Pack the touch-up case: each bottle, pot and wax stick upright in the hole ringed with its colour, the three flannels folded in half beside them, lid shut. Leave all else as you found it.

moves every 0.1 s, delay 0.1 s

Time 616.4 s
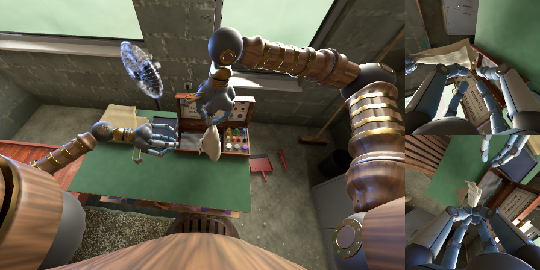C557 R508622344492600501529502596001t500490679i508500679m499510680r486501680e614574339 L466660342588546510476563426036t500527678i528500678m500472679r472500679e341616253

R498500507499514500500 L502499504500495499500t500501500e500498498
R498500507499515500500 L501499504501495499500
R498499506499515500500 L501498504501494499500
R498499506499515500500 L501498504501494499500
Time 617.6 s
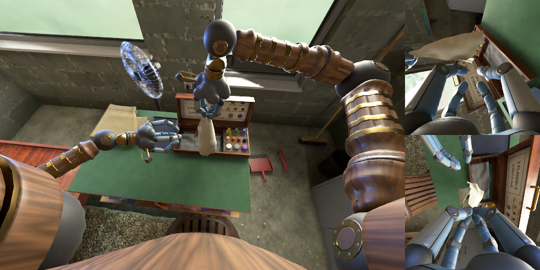C557 R505622355491600500584507554001t500490679i508501679m499510680r487500679e611574340 L468659350585541533498565424038t500529678i529500679m500471679r471500679e339613250

R498500506499514500500 L502498504501495499500e494487510
R498499506500514500500 L502498504501495499500e496490508
R498499505500513500500 L501499503500495499500i501500500e498495504
R498499504499512500500 L501499502500496499500
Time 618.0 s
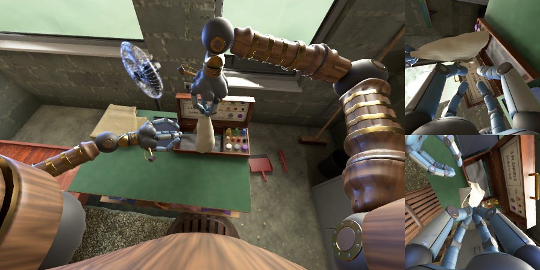C557 R504622358492600501594508534000t500490679i508501679m499510680r487500679e610573341 L468659353583540540505565424039t500529678i529500679m500471679r471500679e337608254

R499500505499512500500 L501498502501496499500
R499500505499511501500 L501498502501497499500
R499499504500510501500 L501499501500497500500e502505499
R500499502500506500500 L500499501500498500500e501503499
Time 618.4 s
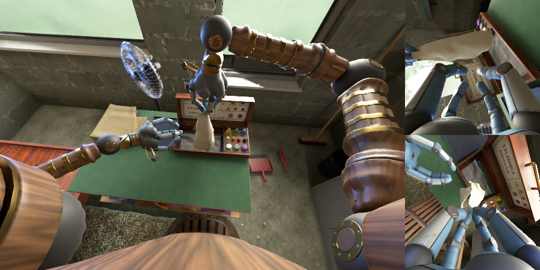C557 R503622361491600500598509516000t500490679i508501679m499510680r487500679e609574341 L469658354581538545511565425039t500529678i530500679m500471679r471500679e338609253

hold
hold
hold
hold
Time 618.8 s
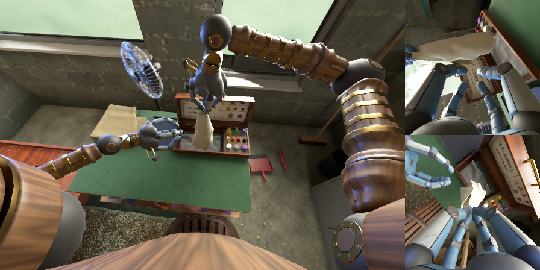C557 R503622361491600501599509511000t500490679i508501679m499510680r487500679e609574342 L468658355580538546512565425039t500529678i530500679m500471679r471500679e338610252

hold
hold
L501500499
R501499498
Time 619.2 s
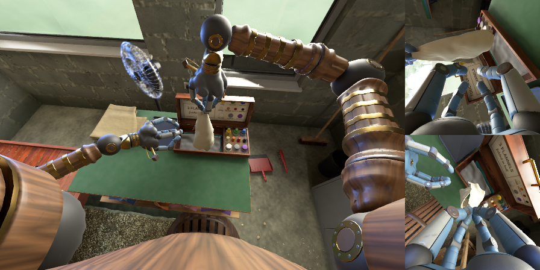C557 R503622361491600501599509511000t500490679i508501679m499510680r487500679e609574342 L468658355580538546512565425039t500529678i530500679m500471679r471500679e338610252

L501500499
hold
hold
hold
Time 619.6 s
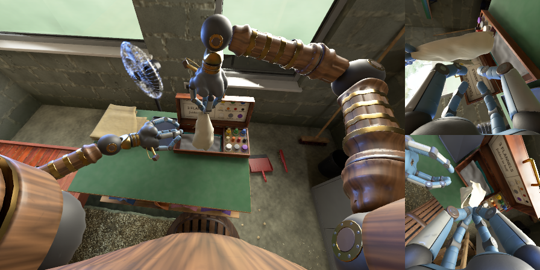C557 R503622361491600501599509511000t500490679i508501679m499510680r487500679e609574342 L469659355580538546512565425039t500529678i530500679m500471679r471500679e338610253

hold
hold
hold
hold
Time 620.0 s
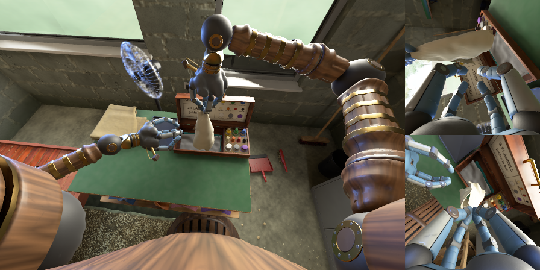C557 R503622361491600501599509511000t500490679i508501679m499510680r487500679e609574342 L469659355580538546512565425039t500529678i530500679m500471679r471500679e338610252

hold
hold
hold
hold
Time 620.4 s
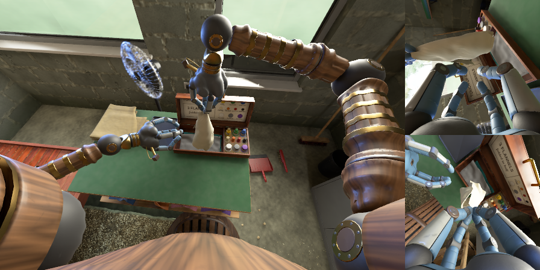C557 R503622361491600501599509511000t500490679i508501679m499510680r487500679e609574342 L469658355580538546512565425039t500529678i530500679m500471679r471500679e338610252

hold
hold
hold
hold
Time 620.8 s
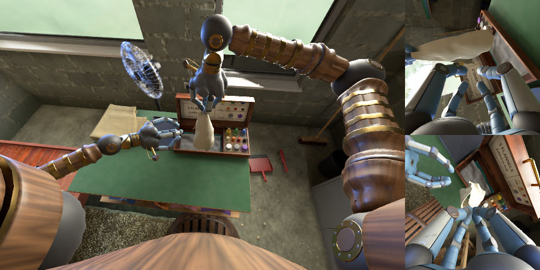C557 R503622361491600501599509511000t500490679i508501679m499510680r487500679e609574342 L469658355580538546512565425039t500529678i530500679m500471679r471500679e338610252

hold
hold
hold
L503500500500502500500
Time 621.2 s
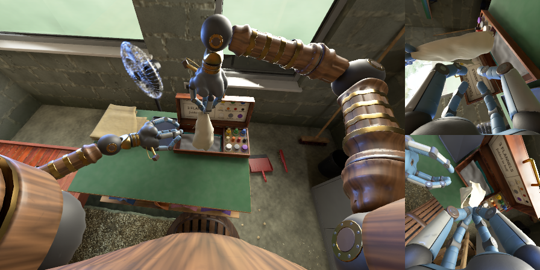C557 R503622361491600501599509511000t500490679i508501679m499510680r487500679e609574342 L469658355580538546512565425039t500529678i530500679m500471679r471500679e338610252

L506501503500504501500
L507501506500506501500
L508501507500507501500t500501500e498489529
L509502507500507501500t500498499i496500498m500504498r505500498e503499525
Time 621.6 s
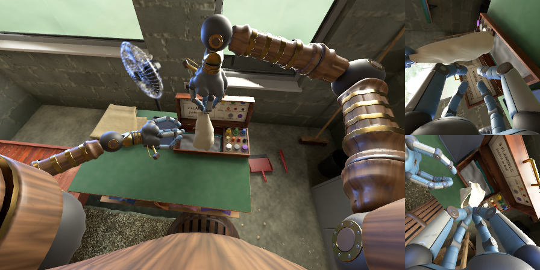C557 R503622361491600501599508511000t500490679i508501679m499510680r487500679e609574342 L471659356582539541507565425039t500529678i530500679m500471679r471500679e337607260

L510502507500507501500t500499500i499500500m500500501r500499500e506508519
L511501507500508500500t500498500i497500499m500503499r504500499e509513518
L512502507500509500500t500500501i501500501m500499501r499500501e510514519
L512502508500509501500t500499500i498500499m500503499r503500499e511513522
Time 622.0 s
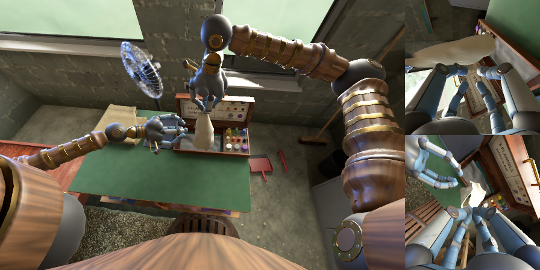C557 R503622361491600501599508511000t500490679i508501679m499510680r487500679e609574341 L475660360586540531498565424036t500528678i528500678m500472679r473500678e339609269

L513502508499509501500t500496498i493500497m500507497r507500497e512512523
L513502508499507501500t500500501i500500501m500499501r499500501
L513502507500505501500t500501501
L512503506r495500502
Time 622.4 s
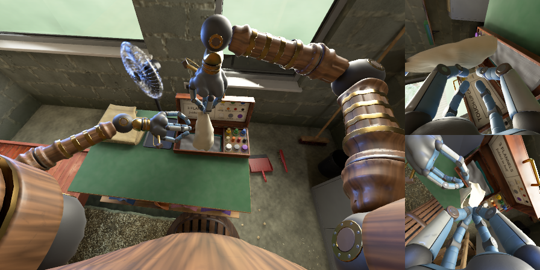C557 R503622361491600501599508511000t500490679i508501679m499510680r487500679e609574341 L481661363589541519487564424030t500526677i524500676m500476677r477500677e344614278

L512503505500501500500
L512503506
L512502505
L511502504
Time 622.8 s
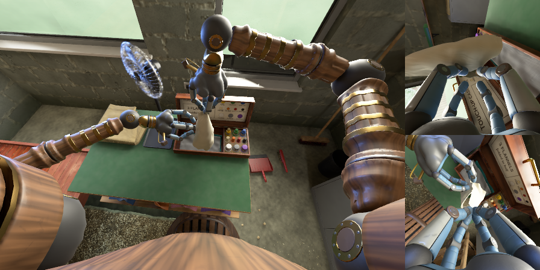C557 R503622361491600501599508511000t500490679i508501679m499510680r487500679e609574341 L487663366590541516484564425036t500528679i527500679m500472679r473500679e348616285

L509502504
L508502503
L507502502e503498510
hold
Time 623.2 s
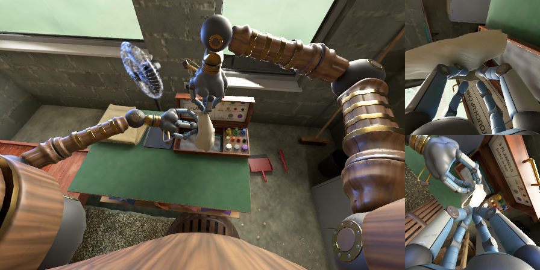C557 R503622361491600501599509511000t500490679i508501679m499510680r487500679e609574341 L491664368590541517484564425036t500528679i527500679m500472679r472500679e350617290

hold
hold
hold
hold
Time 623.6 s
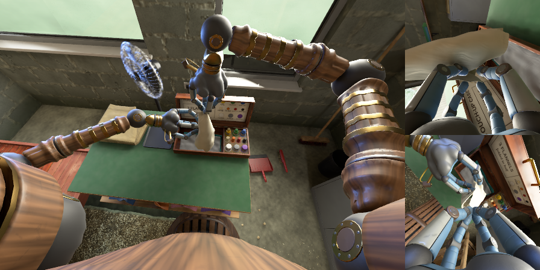C557 R503622361491600501599509511000t500490679i508501679m499510680r487500679e609574341 L492664369590541517485564425036t500528679i527500679m500472679r472500679e350616291

hold
hold
hold
hold
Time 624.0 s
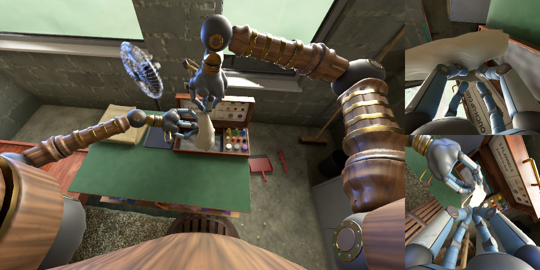C557 R503622361491600501599509511000t500490679i508501679m499510680r487500679e609574341 L492664369590541517485564425036t500528679i527500679m500472679r472500679e350616291

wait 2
L502499500m500501500
L503499501t500499500i499500500r501500500
L503500502
L504500502
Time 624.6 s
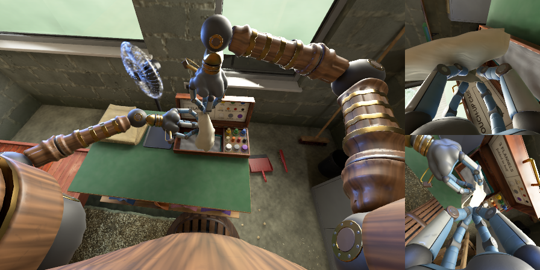C557 R503622361491600501599509511000t500490679i508501679m499510680r487500679e609574341 L493664369590541517485564425035t500528679i527500679m500473679r472500679e351616292

L504500502t500499500m500501500r501500500
L503500502
L503500501
L503500501
